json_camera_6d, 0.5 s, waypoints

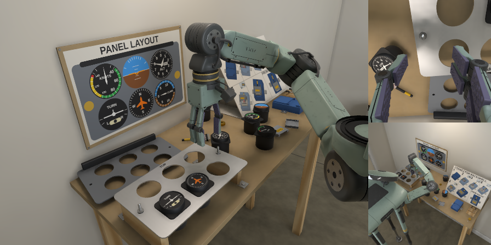R 64 28 664, 7 89 45, -75 35 -56, 65. Base. Camera 459, -7 -89 -45
{"arm": {"position": [0.064, 0.028, 0.664], "rotation": [0.658, 0.295, -0.693, -0.750, 0.346, -0.564], "gripper": 0.065}, "base": [0.000, 0.000, 0.000]}

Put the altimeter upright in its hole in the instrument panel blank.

{"arm": {"position": [0.110, 0.011, 0.758], "rotation": [0.658, 0.297, -0.692, -0.749, 0.354, -0.560], "gripper": 0.065}, "base": [0.000, 0.000, 0.000]}
